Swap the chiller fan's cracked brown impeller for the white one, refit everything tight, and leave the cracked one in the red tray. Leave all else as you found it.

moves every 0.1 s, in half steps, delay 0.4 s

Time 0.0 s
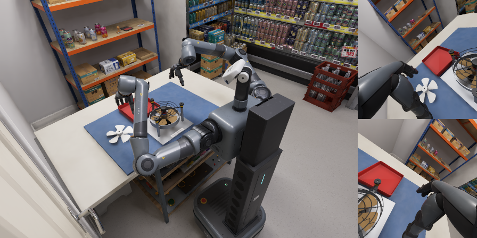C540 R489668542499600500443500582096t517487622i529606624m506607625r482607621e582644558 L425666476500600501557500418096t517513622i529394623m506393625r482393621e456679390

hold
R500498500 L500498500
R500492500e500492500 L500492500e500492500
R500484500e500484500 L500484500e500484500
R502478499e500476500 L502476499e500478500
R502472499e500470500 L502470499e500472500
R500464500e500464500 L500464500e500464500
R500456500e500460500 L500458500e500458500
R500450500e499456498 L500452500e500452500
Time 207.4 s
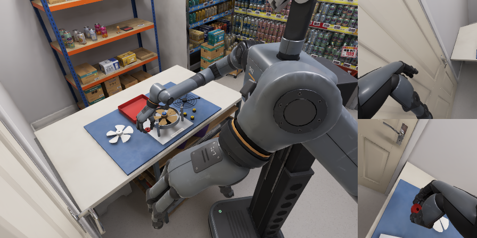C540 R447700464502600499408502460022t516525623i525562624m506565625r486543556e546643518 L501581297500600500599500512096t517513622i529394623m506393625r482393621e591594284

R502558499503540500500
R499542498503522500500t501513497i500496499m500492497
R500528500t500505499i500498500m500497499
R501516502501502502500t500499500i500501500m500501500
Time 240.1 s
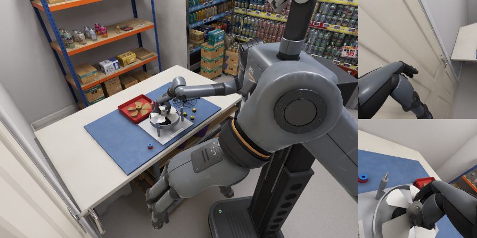C540 R468706512500600500403500525032t515522623i526569624m506571625r486543557e581659504 L501581297500600500599500512096t517513622i529394623m506393625r482393621e591594284

R500512500
R500512500
R500510500
R500510500
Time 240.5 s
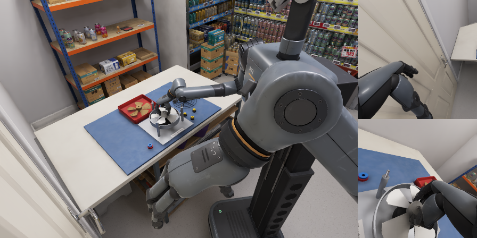C540 R468708512500600500403500525032t516521623i526569624m506570625r486543557e581659503 L501581297500600500599500512096t517513622i529394623m506393625r482393621e591594284

R500508500
hold
R500500500
hold
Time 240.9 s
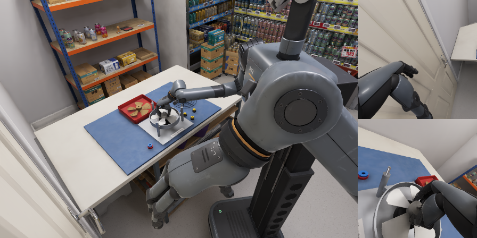C540 R468711512500600500403500525032t516521623i526569624m506570625r486543557e581660503 L501581297500600500599500512096t517513622i529394623m506393625r482393621e591594284

hold
hold
hold
hold
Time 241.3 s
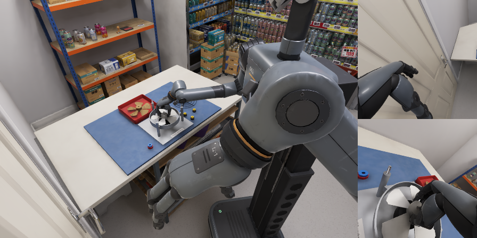C540 R468711512500600500403500525032t516522623i526569624m506570625r486543557e580660502 L502581296499600500599500512096t517513622i529394623m506393625r482393621e591594284

R500500500500498500500t501506499i500497499m500497499
R500500500500496500500t499500500i500499500m500499500
Rt500499500i500501500m500501500
Rt500499500i500502500m500502500
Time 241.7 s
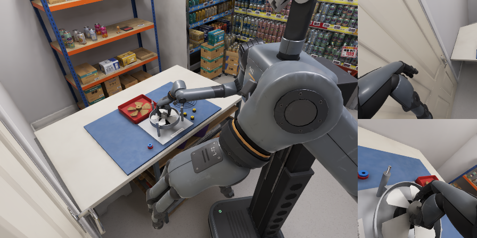C540 R468711512500600500403500525032t516521623i526569624m506570625r486543557e581660502 L501581297500600500599500512096t517513622i529394623m506393625r482393621e591594284

Rt500498500i500503500m500503500
Rt500497500i500503500m500503500
Rt500496500i500503500m500503500
hold
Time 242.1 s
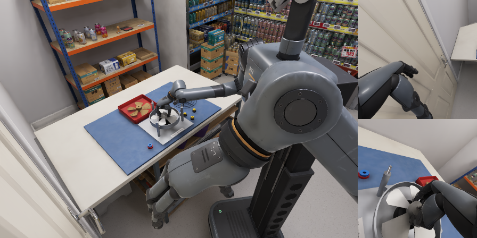C540 R468711512500600500403500524034t516520624i526570625m506571625r486543557e581659503 L501581297500600500599500512096t517513622i529394623m506393625r482393621e591594284

Rt500497500
R502502499i500501500
hold
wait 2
R500492500
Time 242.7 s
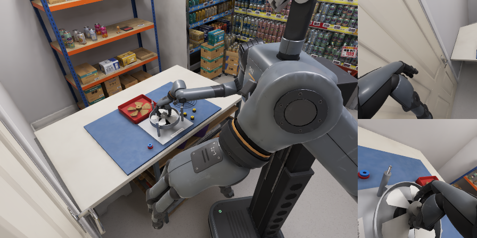C540 R468711512500600500403500524043t516516623i526574625m506576625r486543557e581659503 L501581297500600500599500512096t517513622i529394623m506393625r482393621e591594284

R500480500
R499464498t501500500i500501500m500501500r500499502
R499454496t501502500r500499505
R497436487r500499505
R489422472t501503500i500497500m500496500r500499508
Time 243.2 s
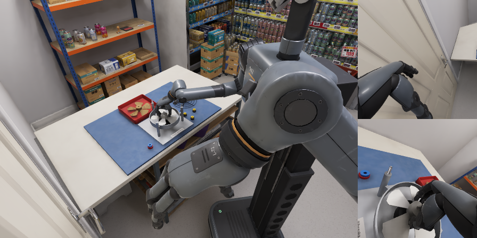C540 R468710511500600500403500524044t516515623i526575625m506576625r486543557e581659503 L501581297500600500599500512096t517513622i529394623m506393625r482393621e591594284

R478426445502502499500t500505500i500495500m500494500r500499506
R467440417502504499500t500505500
R460466400500506500500t500505500i500496500m500496500
R456488392t500504500
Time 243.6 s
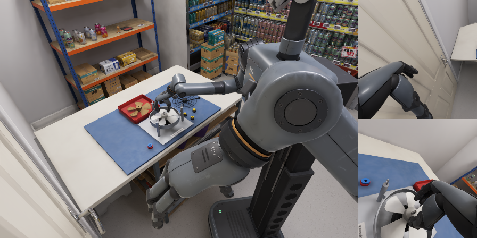C540 R467698509500600500403500524043t516516623i526576625m506577625r487541562e580658505 L501581297500600500599500512096t517513622i529394623m506393625r482393621e591594284

R456508392500504500500m500497499
R457522394500506500500t500501500m500500499
R462546405t500501500
R468570421500504500500m500501500
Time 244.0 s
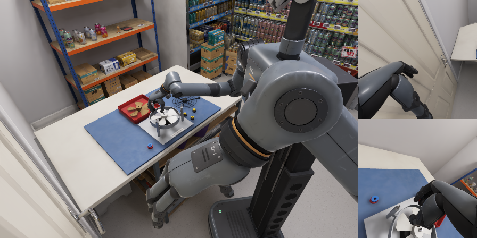C540 R459687491500600500404500527032t517522624i526570625m506570625r487540567e570661501 L501581297500600500599500512096t517513622i529394623m506393625r482393621e591594284

R478584448
R487588467498502501500e496504480
R494578487498502501500e501502492
R499564498
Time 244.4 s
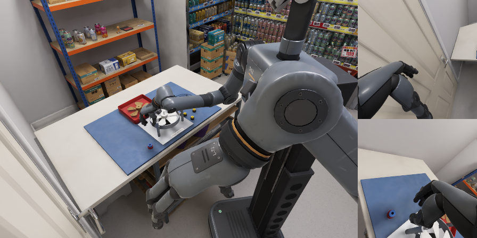C540 R450695469500600500405500530029t517524624i526569624m506569624r487540567e558664490 L501581296500600500599500512096t517513622i529394623m506393625r482393621e591594284

R501544502498502501500
R501528502
R500512500
R500504500
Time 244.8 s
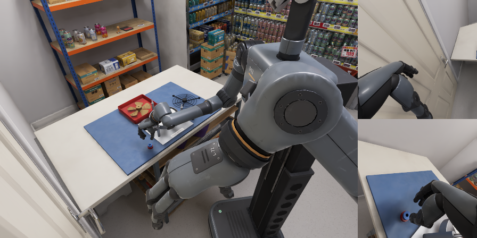C540 R447712463500600500405500532029t517524624i526569624m506570624r487540567e555665485 L501581296500600500599500512096t517513622i529394623m506393625r482393621e591594284

hold
hold
hold
R501510502
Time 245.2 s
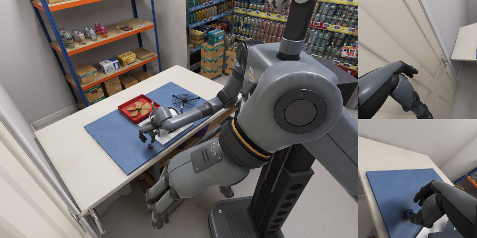C540 R447717463500600499405500532029t517524624i526569624m506570624r487540567e556666484 L501581297500600500599500512096t517513622i529394623m506393625r482393621e591594284

R503522503
R503532503
R501536502t500503500i500498500m500498500
R501530502t500505500i500496500m500496500
R500518500t500505500i500496500
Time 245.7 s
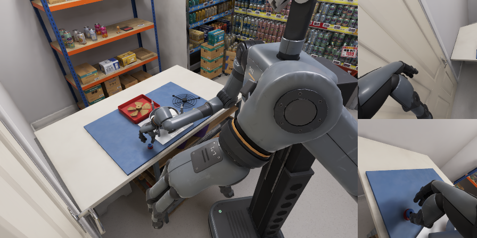C540 R447718463500600499405500532029t517524624i526569624m506570624r487540567e556666484 L501581297500600500599500512096t517513622i529394623m506393625r482393621e591594284

R500508500t500504500i500495500m500496500
Rt500504500i500495500m500496500
Rt500501500i500499500m500501500
Rt501505498i500499499m500500499r500500499
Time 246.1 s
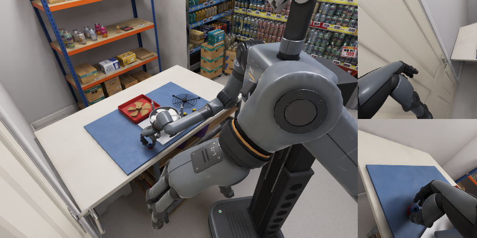C540 R448725463500600500405500532025t517526624i525567625m506568624r487540567e556666483 L501581297500600500599500512096t517513622i529394623m506393625r482393621e591594284

Rt501509498i500498499m500498499r500500497
Rt501508498i500497499
Ri500496499m500496499r500500497
Rr500500497
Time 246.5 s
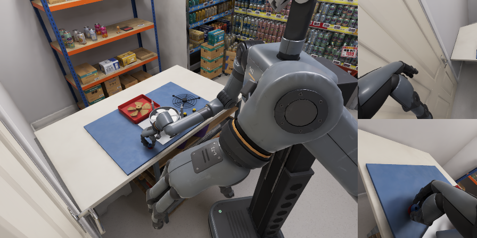C540 R448726463500600499405500532020t517528624i525564625m506566624r487540567e556666483 L501581297500600500599500512096t517513622i529394623m506393625r482393621e591594284

R500498500r500500497
R500488500r500500497
R500474500
R500460500r500501497
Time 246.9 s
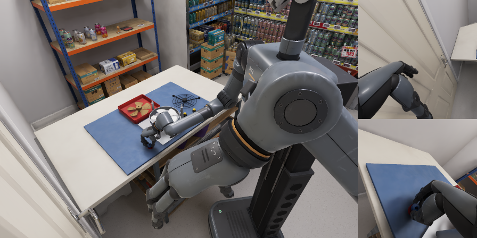C540 R448726463500600499405500532018t517530623i525565625m506565624r487540563e556666483 L501581297500600500599500512096t517513622i529394623m506393625r482393621e591594284

R503446500
R503422503502498499500
R504402507502496499500r500501498e496494522
R511392525500496500500e499492533
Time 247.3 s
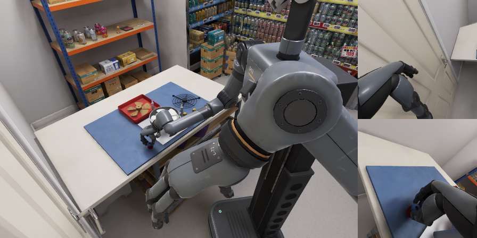C540 R448724463500600499405500532018t517530623i525565625m506565624r487541560e556666483 L501581297500600500599500512096t517513622i529394623m506393625r482393621e591594284

R521394548500496500500
R530416577
R536440599500496500500
R542470612499496498500
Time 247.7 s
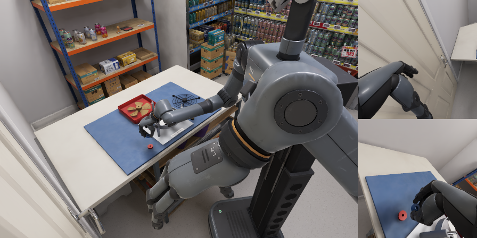C540 R448704465500600500405500531018t517530623i525565625m506565624r487542557e556665486 L501582296500600500599500512096t517513622i529394623m506393625r482393621e591594284

R543488616500496497500
R541498613502496499500
R537504603500496500500
R530518583500498500500
